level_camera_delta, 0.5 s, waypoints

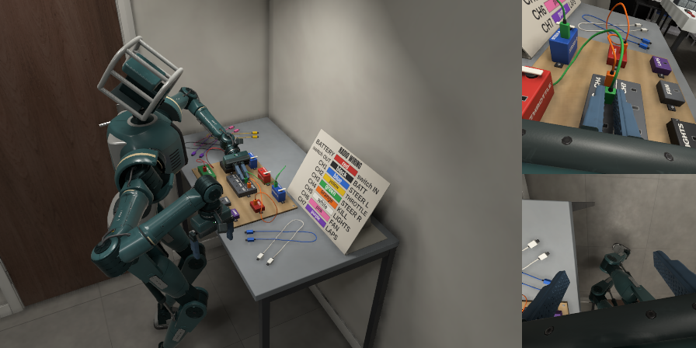R -146 903 935, 0 100 1, -76 0 -65, 110. L -74 1053 1492, 40 37 -84, -90 -1 -43, 13. Base. Camera 1109, 0 57 82, 100 1 0

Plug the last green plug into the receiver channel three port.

R501501500500500500500 L500511500501500501487 B500500500
